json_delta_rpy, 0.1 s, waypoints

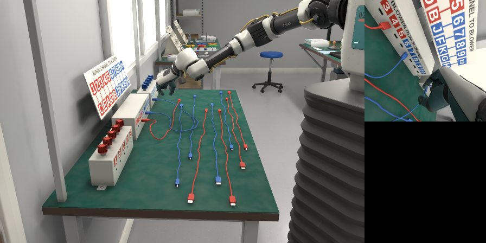R 308 -776 108, -27 -46 -85, 86 -51 0, 10, tips 15 29 124, 16 64 126, 6 44 74, -10 40 66, -21 39 59. Base. Camera 881 555 507, -41 -84 -35, -90 44 -1

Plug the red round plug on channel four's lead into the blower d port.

{"arm": {"position": {"x": -0.5, "y": 0.5, "z": -0.5}, "rotation": {"roll": 0.1, "pitch": -0.1, "yaw": 0.0}, "grip": 0.11, "thumb": {"thumb_x": 0.2, "thumb_y": -0.1, "thumb_z": 0.0}, "index": {"index_x": -0.1, "index_y": 0.3, "index_z": 0.0}, "middle": {"middle_x": -0.1, "middle_y": 0.1, "middle_z": -1.6}, "ring": {"ring_x": -0.1, "ring_y": -0.1, "ring_z": -0.8}, "little": {"little_x": 0.2, "little_y": 0.0, "little_z": 0.1}}, "base": {"forward": -9.5, "left": -10.6, "turn_left": 0.0}}
